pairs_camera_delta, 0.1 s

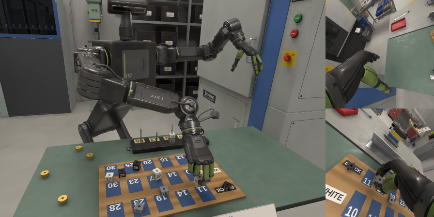R 119 216 628, -3 94 34, 32 33 -89, 19, tips 15 29 124, 24 63 125, 6 63 125, -10 40 59, -21 40 53. L 387 -178 945, -4 94 34, -72 -26 65, 96, tips 15 12 123, 21 -106 124, 4 -106 125, -13 -107 122, -28 -104 102. Base. Camera 480, 3 -94 -34

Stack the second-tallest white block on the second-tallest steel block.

R: position x=+0 y=-34 z=+38 rotation rx=+0.0 ry=+0.4 rz=+0.2 grip=-15 thumb thumb_x=+2 thumb_y=+17 thumb_z=-5 index index_x=-1 index_y=-8 index_z=-3 middle middle_x=+0 middle_y=-8 middle_z=-4 ring ring_x=+0 ring_y=+1 ring_z=-3 little little_x=+0 little_y=+1 little_z=-1 | L: position x=+0 y=+0 z=+0 | base forward=+0 left=+0 turn_left=+0.0
